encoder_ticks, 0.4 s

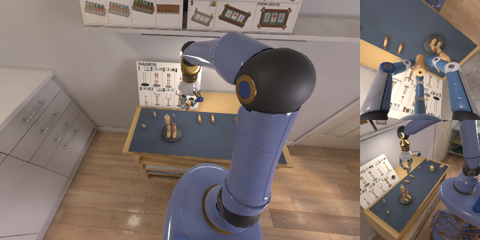R joints -15 17 8 101 -3 62 -67, 463 159 279, 0 0 -100, -1 100 0, 24, tips 0 -20 146, 18 11 146, -17 9 147. Torso joints 576. Base. Camera 12 157 790, 57 5 -82, 9 -100 0
1881,2236,2142,3202,2017,2757,1287,24,0,-20,146,18,11,146,-17,9,147,576,0,0,2048

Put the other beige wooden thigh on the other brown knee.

1820,2245,2183,3135,2007,2820,1319,9,0,-15,144,11,7,143,-8,4,143,576,0,0,2048
